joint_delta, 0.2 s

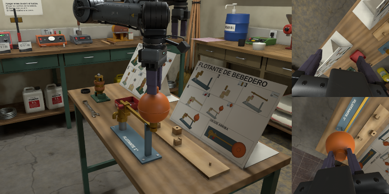R joints 6 5 5 86 54 -96 110, 428 -371 269, -1 0 -100, -19 98 1, 35. L joints -23 8 -17 131 1 -106 18, 272 170 361, 0 0 -100, 0 -100 0, 94. Torso joints 778. Base. Camera 762 -988 510, -47 80 -36, 86 51 0

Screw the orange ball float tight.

R483488532524378505323500 B500500500
